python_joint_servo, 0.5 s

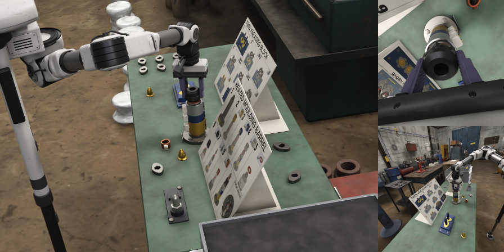R joints 69 113 -98 113 -72 74 162, 680 -99 177, 0 0 -100, -85 52 0, 50. Torso joints 674. Base. Camera 128 -1751 1166, 25 80 -54, 93 -36 -10
arm.servo_j([1.204, 1.968, -1.718, 1.981, -1.251, 1.289, 2.822])
arm.gripper.move(0.050)
torso.move(0.674)
base.move(0.000, 0.000, 0.000)

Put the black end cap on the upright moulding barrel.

arm.servo_j([1.206, 1.967, -1.720, 1.989, -1.262, 1.277, 2.832])
arm.gripper.move(0.064)
